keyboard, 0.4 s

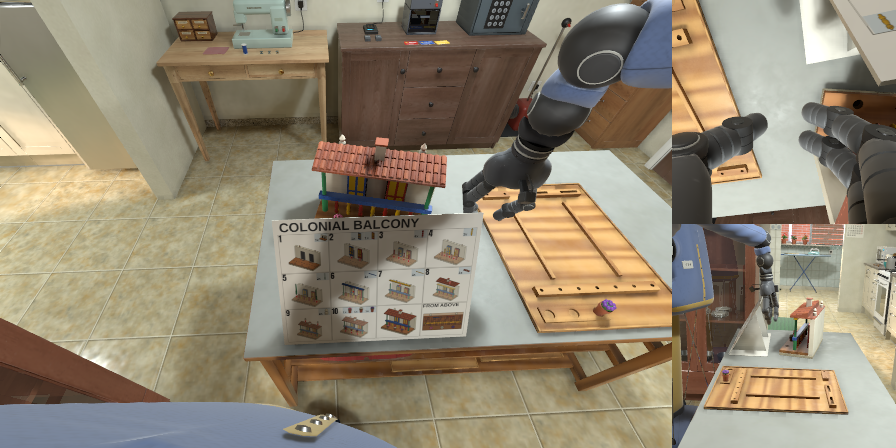R 340 491 460, 1 99 13, -98 -1 20, 32, tips 0 -28 176, 15 26 178, -15 26 178. Base. Camera 1480, 0 76 65, 100 0 0

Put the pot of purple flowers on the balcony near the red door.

> d94 f18 s12 x1
